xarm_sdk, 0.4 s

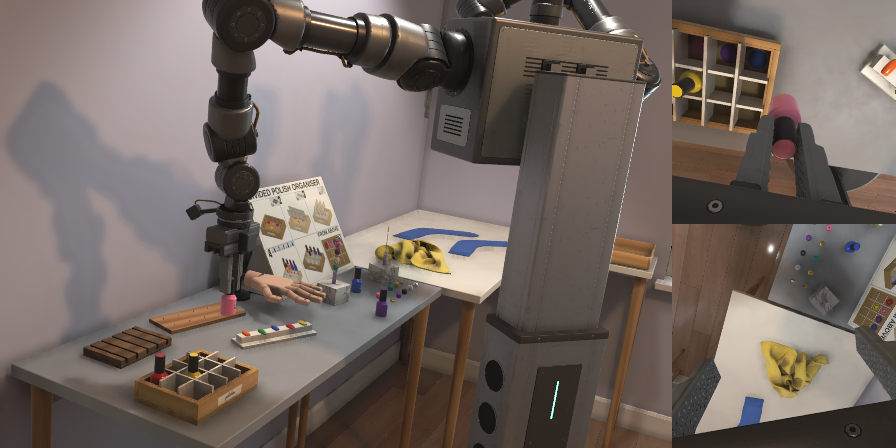R 516 -82 507, 0 0 -100, 26 97 0, 110. L 92 593 182, 0 0 -100, 64 -77 0, 17. Base. Camera -1186 908 628, 90 -37 -23, -35 -93 10
right.set_servo_cartesian([515.7, -82.0, 507.2, 179.8, -0.3, 165.1])
right.set_gripper_position(850)
left.set_servo_cartesian([92.3, 592.5, 182.0, 179.9, 0.2, 39.6])
left.set_gripper_position(134)
base.move(0.0, 0.0, 0.0)

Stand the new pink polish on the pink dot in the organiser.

right.set_servo_cartesian([515.9, -82.0, 507.0, 179.8, -0.2, 165.1])
left.set_servo_cartesian([39.1, 676.9, 170.6, 180.1, 0.1, 39.6])
left.set_gripper_position(1)
